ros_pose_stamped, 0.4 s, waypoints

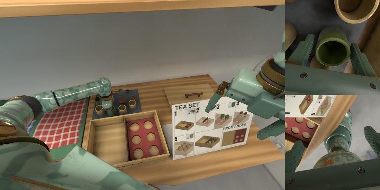R 343 -115 389, 0 1 -100, -21 -98 -1, 110. L 404 389 45, -1 0 -100, -82 -57 0, 64. Base. Head 25 48. Camera 116 33 641, 61 28 -74, 42 -91 0
right_pose: {position: {x: 0.3430, y: -0.1154, z: 0.3894}, orientation: {x: -0.994, y: 0.108, z: 0.002, w: 0.005}}
right_gripper: {position: 0.1100}
left_pose: {position: {x: 0.4042, y: 0.3885, z: 0.0455}, orientation: {x: 0.885, y: -0.465, z: -0.003, w: 0.000}}
left_gripper: {position: 0.0640}
base: {forward: 0.0000, left: 0.0000, turn_left: 0.000}
head: {pan: 0.435, tilt: 0.837}

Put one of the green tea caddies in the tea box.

right_pose: {position: {x: 0.3428, y: -0.1156, z: 0.3894}, orientation: {x: -0.994, y: 0.108, z: 0.002, w: 0.005}}
left_pose: {position: {x: 0.4049, y: 0.3886, z: 0.0460}, orientation: {x: 0.885, y: -0.465, z: -0.003, w: 0.000}}
left_gripper: {position: 0.0551}
base: {forward: 0.0001, left: 0.0000, turn_left: 0.000}
